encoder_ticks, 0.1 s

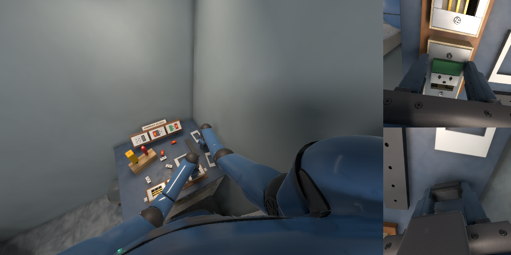R joints 6 33 38 0 -71 -38, 593 -269 30, 0 -1 -100, 53 -85 0, 46. L joints -46 15 74 0 -89 -34, 392 -108 70, 1 0 -100, 99 17 1, 58. Torso joints 831. Base. Camera 102 -21 932, 60 -18 -78, -28 -96 0
2115,2420,2485,2044,1239,1619,46,1523,2223,2886,2045,1037,1661,58,831,0,0,2048

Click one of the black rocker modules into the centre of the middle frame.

2112,2403,2528,2044,1213,1616,37,1528,2220,2895,2046,1029,1658,58,831,0,0,2048
